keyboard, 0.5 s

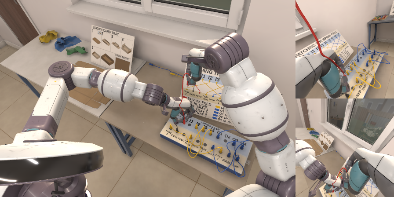R 80 571 530, -27 96 1, 6 1 100, 0, tips 24 45 134, 28 66 136, 9 55 79. L 64 895 546, 11 97 -21, -89 0 -46, 5, tips 24 -38 133, 27 -73 136, 9 -54 93. Base. Camera 1084, -11 78 62, 99 14 0

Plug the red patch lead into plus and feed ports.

L> x5 thumb 0 -6 0 index 0 7 0
